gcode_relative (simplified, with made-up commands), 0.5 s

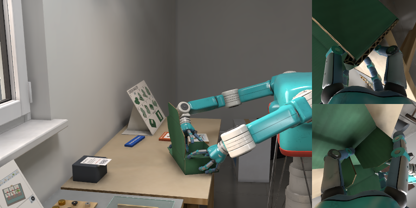R 528 -65 795, -26 62 -74, -28 68 67, 91, tips 0 -37 123, 82 0 119, 0 68 123, -96 0 109. L 446 156 786, 69 -11 -71, -72 -20 -67, 92, tips 0 35 123, 34 0 122, 0 -71 122, -9 0 124. Base. Camera 280 1746 1410, 22 -95 -21, -98 -22 -1

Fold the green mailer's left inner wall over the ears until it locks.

T1 G91 G1 X0.0 Y0.0 Z0.0 A0.0 B0.0 C0.0 S91.0
T2 G91 G1 X0.5 Y0.4 Z0.5 A0.3 B-0.1 C0.4 S104.7
T2 M100 (thumb) 0.0 1.1 0.7
T2 M100 (index) -5.5 -1.0 2.2
T2 M100 (middle) 0.0 -23.6 -7.5
